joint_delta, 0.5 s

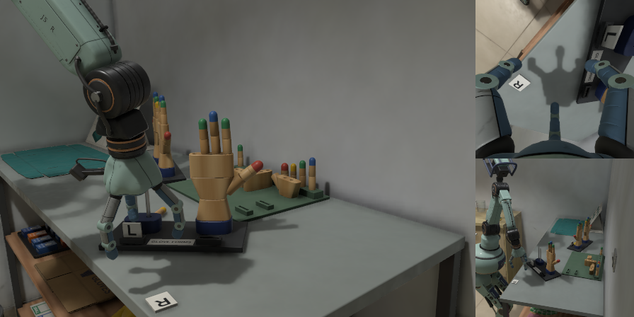R joints 42 14 123 28 40 -82, 309 -228 91, 14 15 -98, 94 29 17, 108, tips 0 -65 147, 52 30 147, -52 30 147. Torso joints 252. Base. Camera 24 -882 372, 59 78 -22, 79 -61 -3

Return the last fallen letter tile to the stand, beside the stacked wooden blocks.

R506516487468489727464t500515500i481489493m519489493 B500500500
